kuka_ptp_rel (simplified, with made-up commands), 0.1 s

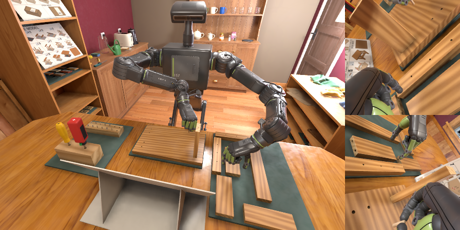R joints 97 9 -110 118 39 -69 84, 399 84 863, 19 -6 -98, 77 63 11, 0, tips 17 36 106, 19 54 107, 7 44 67, -10 41 60, -22 41 54. L joints 63 51 -58 70 105 -77 -83, 542 301 839, 16 0 -99, 0 100 0, 46, tips 15 -5 125, 15 -88 125, 6 -44 74, -10 -40 66, -22 -40 59. Torso joints 358. Base. Camera 1055 164 1397, -81 -20 -56, -24 97 0

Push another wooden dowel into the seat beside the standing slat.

R: PTP_REL {A1 -1.53, A2 -1.51, A3 -0.85, A4 -2.40, A5 -1.36, A6 2.50, A7 -1.27}
L: PTP_REL {A1 -0.28, A2 -0.11, A3 -0.05, A4 -0.16, A5 -0.06, A6 0.27, A7 -0.24}
SET_torso({t1 3.1})
